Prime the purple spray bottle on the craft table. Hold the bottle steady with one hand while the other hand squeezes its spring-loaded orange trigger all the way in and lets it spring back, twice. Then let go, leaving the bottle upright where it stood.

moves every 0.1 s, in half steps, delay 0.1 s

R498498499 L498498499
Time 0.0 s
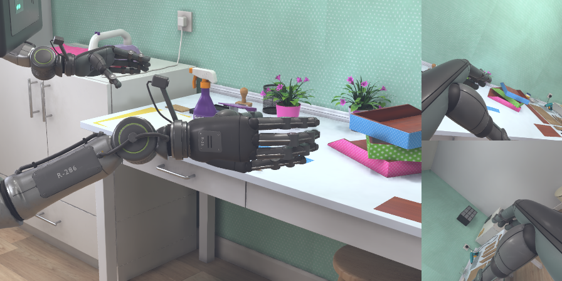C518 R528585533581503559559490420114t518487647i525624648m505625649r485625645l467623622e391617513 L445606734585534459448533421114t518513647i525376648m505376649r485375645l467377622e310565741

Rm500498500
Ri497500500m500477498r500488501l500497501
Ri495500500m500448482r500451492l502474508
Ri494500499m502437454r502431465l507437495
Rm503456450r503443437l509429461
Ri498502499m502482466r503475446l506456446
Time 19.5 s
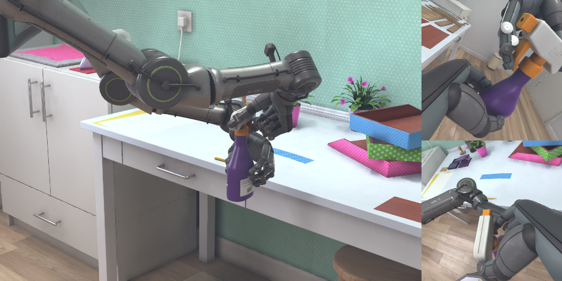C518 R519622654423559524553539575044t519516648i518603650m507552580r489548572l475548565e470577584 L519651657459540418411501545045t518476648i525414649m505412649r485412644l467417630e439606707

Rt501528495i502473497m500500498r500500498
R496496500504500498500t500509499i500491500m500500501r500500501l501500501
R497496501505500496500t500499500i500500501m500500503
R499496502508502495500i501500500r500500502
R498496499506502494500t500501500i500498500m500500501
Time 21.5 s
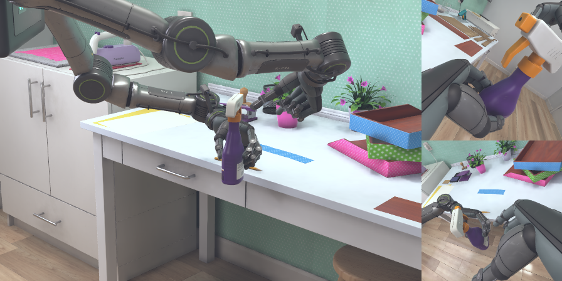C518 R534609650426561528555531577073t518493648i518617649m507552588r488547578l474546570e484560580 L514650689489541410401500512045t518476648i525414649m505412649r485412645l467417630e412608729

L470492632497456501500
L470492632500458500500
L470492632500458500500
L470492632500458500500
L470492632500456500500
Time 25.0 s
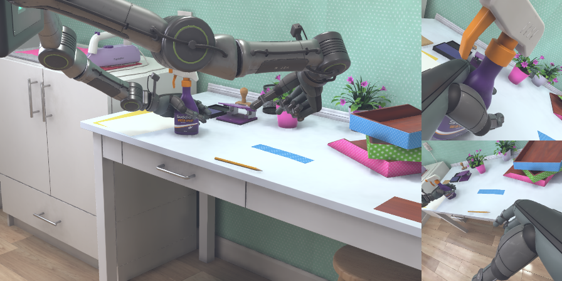C518 R534609650426561528555531577073t518493648i518617649m507552588r488547578l474546570e484560579 L495659814587541472469500405070t518487649i525398651m505401650r485394645l466394630e389592755

L490492501t500517497i500495499
L477488502t500502499
L464484506t500494501
L442478514
L426472520t500496501
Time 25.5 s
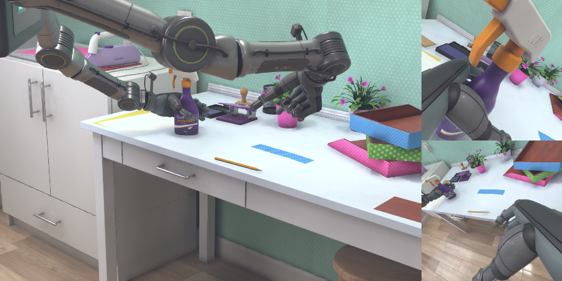C518 R534609650426561528555531577073t518493648i518617649m507552588r488547578l474546570e484560579 L489657815587541472469500405095t518502648i525389649m505388649r485388645l467387627e383591757

L411466527t500498500
L403462527
L407462525
L424466521
L452476513
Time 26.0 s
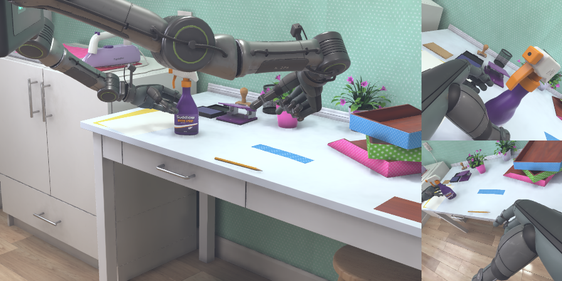C518 R534609650426561528555531577073t518493648i518617649m507552588r488547578l474546570e484560579 L472651821587541472469500405093t518500648i525389649m505388649r485388645l467387627e367583762

L476488504
hold
hold
hold
hold
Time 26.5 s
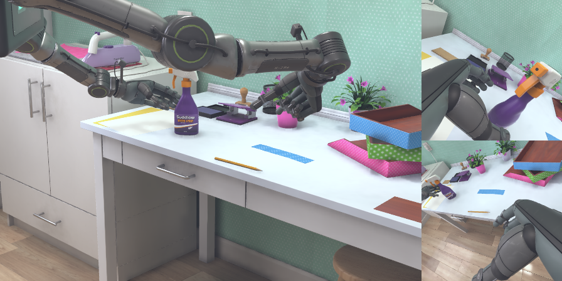C518 R534609650426561528555531577073t518493648i518617649m507552588r488547578l474546570e484559579 L468649823587541472469500405093t518500648i525389649m505388649r485388645l467387627e365582763

hold
L498494496
L496494495
hold
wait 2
L503508488500492500500t500498500i500502500m500501500r500501500l501508503
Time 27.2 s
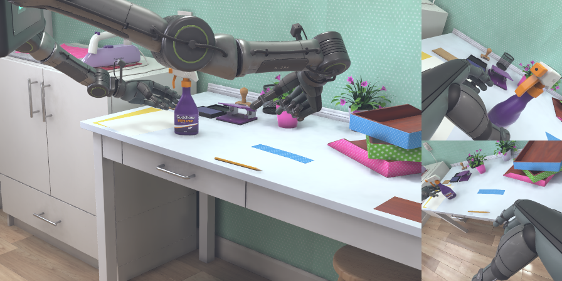C518 R534609650426561528555531577073t518493648i518617649m507552588r488547578l474546570e484560579 L468649822587541472469500405093t518500648i525389649m505388649r485388645l467387627e364581763

L507522476500484500500t500495500i500505500m500505500r500505500
L517532468500478500500t500495500m500508500
L526532469500478500500t500495500i500505500m500505500r500504500
L538528472500480500500t500495500i500505500m500505500r500505500
L542524477500486500500t500495500i500502500m500501499
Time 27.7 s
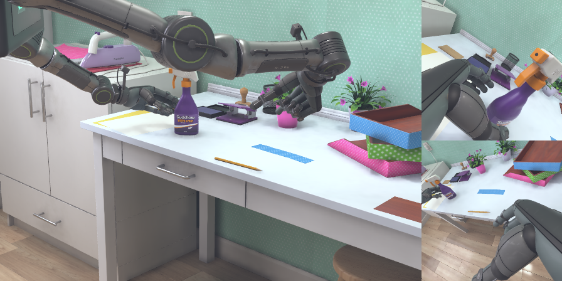C518 R534609650426561528555531577073t518493648i518617649m507552588r488547578l474546570e484560579 L471655819590541483481500402081t518494648i525395649m505395649r485394645l468395630e365588757

L544518482t499500500r499500500
L532510489t500498500i500501500m500501500r500501500
L519502493t500490500i500506500m500503500
Lt500499500i500502500m500502500
Lr500501500
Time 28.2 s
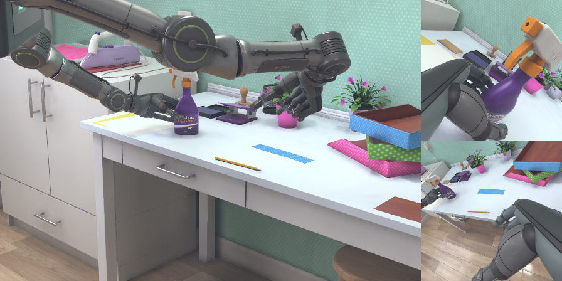C518 R534609650426561528555531577073t518493648i518617649m507552588r488547578l474546570e484560579 L479658816590540487485500401068t518486648i525401649m505399649r485397645l468395630e370591755

Li500498500
Lt501500500i500501500l499498499
L498496496t500495500i500505500m500504500r500504500l499502500
Lt500491500i500508500m500507500r500507500l500505500
Lt500489500i500510500m500510500r500510500l499506499
